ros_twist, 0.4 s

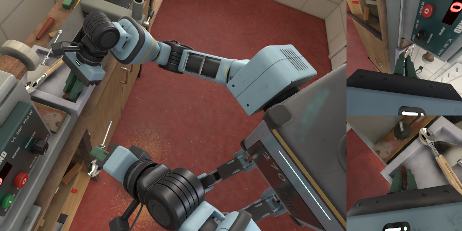R 507 -522 178, 55 13 -82, 22 -97 0, 15. L 518 -271 306, 30 -74 -60, 38 -49 79, 5. Camera 556 -113 798, -40 -30 -87, -84 50 22

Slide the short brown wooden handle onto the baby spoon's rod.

right_twist: {linear: {x: -0.001, y: 0.002, z: 0.044}, angular: {x: 0.00, y: 0.00, z: 0.00}}
right_gripper: {position: 0.000}
left_twist: {linear: {x: 0.000, y: 0.000, z: 0.000}, angular: {x: 0.00, y: 0.00, z: 0.00}}
left_gripper: {position: 0.000}
